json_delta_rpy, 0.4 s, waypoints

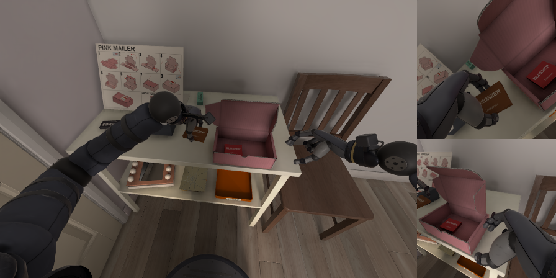R 483 -234 864, 4 63 -78, 99 10 13, 55, tips 15 12 124, 24 82 125, 6 82 125, -10 40 66, -22 39 60. L 542 102 863, 8 -2 -100, -98 20 -9, 53, tips 15 -12 125, 24 -80 125, 6 -80 125, -10 -43 56, -22 -42 51. Base. Head 6 47. Camera 130 8 1272, 68 7 -73, 10 -99 0

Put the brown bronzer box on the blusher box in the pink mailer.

{"right": {"position": {"x": 0.1, "y": -0.1, "z": -0.1}, "grip": 0.57, "thumb": {"thumb_x": -0.1, "thumb_y": -0.2, "thumb_z": -0.1}, "index": {"index_x": -0.1, "index_y": 0.1, "index_z": -0.1}, "middle": {"middle_x": 0.0, "middle_y": 0.2, "middle_z": -0.1}, "ring": {"ring_x": 0.0, "ring_y": 0.2, "ring_z": -0.5}, "little": {"little_x": 0.2, "little_y": -0.1, "little_z": 0.0}}, "left": {"position": {"x": -17.3, "y": -129.9, "z": -9.5}, "rotation": {"roll": -0.4, "pitch": -1.9, "yaw": 1.0}, "grip": 0.40, "thumb": {"thumb_x": 0.8, "thumb_y": -13.5, "thumb_z": -1.2}, "index": {"index_x": -1.0, "index_y": 6.8, "index_z": -0.3}, "middle": {"middle_x": 0.3, "middle_y": 7.6, "middle_z": -1.6}, "ring": {"ring_x": -0.2, "ring_y": -0.3, "ring_z": -0.1}, "little": {"little_x": 0.4, "little_y": 0.0, "little_z": -0.1}}, "head": {"pan": -0.1, "tilt": 0.0}}
